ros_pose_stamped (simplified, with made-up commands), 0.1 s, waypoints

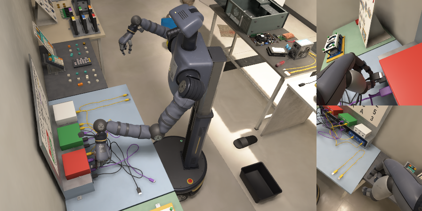R 366 -397 289, -7 18 -98, 90 43 1, 12, tips 15 27 125, 15 66 126, 6 43 74, -10 40 66, -21 39 59. L 562 374 129, 27 10 -96, 31 -95 -1, 6, tips 13 -32 125, 18 -60 127, 7 -45 63, -10 -43 56, -22 -42 51. Base. Camera 391 1131 1423, -12 -66 -74, -99 12 5
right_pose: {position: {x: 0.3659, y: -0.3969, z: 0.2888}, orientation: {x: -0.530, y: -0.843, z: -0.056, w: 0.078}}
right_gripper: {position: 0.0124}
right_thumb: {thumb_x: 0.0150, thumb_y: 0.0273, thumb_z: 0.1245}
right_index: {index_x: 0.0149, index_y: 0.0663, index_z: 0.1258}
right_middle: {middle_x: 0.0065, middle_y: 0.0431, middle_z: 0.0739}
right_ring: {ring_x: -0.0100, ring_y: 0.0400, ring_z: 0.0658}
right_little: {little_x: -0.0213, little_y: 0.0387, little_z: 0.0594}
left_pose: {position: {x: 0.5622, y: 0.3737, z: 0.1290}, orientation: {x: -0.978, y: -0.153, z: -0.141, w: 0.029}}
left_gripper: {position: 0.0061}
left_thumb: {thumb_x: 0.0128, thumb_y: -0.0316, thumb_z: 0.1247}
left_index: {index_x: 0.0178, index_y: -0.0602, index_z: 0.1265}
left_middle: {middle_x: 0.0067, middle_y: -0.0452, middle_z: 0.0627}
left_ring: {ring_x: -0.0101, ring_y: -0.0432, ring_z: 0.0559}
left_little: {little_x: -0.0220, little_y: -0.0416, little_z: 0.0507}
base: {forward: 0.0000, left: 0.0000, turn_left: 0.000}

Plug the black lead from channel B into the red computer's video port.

right_pose: {position: {x: 0.3659, y: -0.3967, z: 0.2890}, orientation: {x: -0.530, y: -0.843, z: -0.056, w: 0.078}}
right_gripper: {position: 0.0122}
right_thumb: {thumb_x: 0.0152, thumb_y: 0.0273, thumb_z: 0.1245}
right_index: {index_x: 0.0143, index_y: 0.0667, index_z: 0.1258}
right_middle: {middle_x: 0.0064, middle_y: 0.0436, middle_z: 0.0736}
right_ring: {ring_x: -0.0101, ring_y: 0.0409, ring_z: 0.0657}
right_little: {little_x: -0.0210, little_y: 0.0388, little_z: 0.0594}
left_pose: {position: {x: 0.5623, y: 0.3739, z: 0.1290}, orientation: {x: -0.978, y: -0.153, z: -0.141, w: 0.029}}
left_gripper: {position: 0.0000}
left_thumb: {thumb_x: 0.0178, thumb_y: -0.0516, thumb_z: 0.1177}
left_index: {index_x: 0.0193, index_y: -0.0398, index_z: 0.1183}
left_middle: {middle_x: 0.0067, middle_y: -0.0443, middle_z: 0.0632}
left_ring: {ring_x: -0.0102, ring_y: -0.0434, ring_z: 0.0558}
left_little: {little_x: -0.0214, little_y: -0.0418, little_z: 0.0514}
base: {forward: 0.0000, left: 0.0000, turn_left: -0.001}
